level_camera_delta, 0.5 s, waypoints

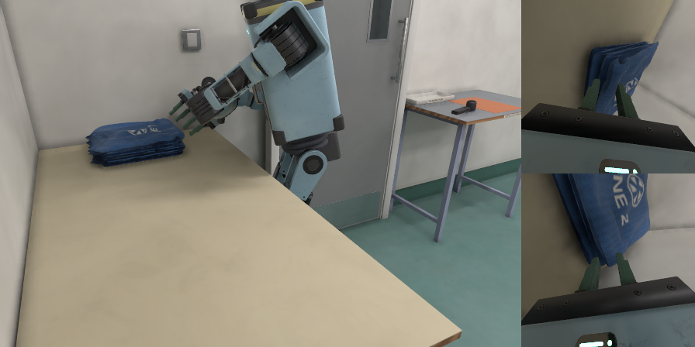R -388 471 1686, -73 59 -36, -52 -81 -26, 30. L -294 477 1506, -79 59 -17, -54 -80 -26, 30. Base. Camera 572, 0 41 91, 100 0 0

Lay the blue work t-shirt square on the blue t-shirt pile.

R500462491500500500509 L503463488500499500510 B500500500
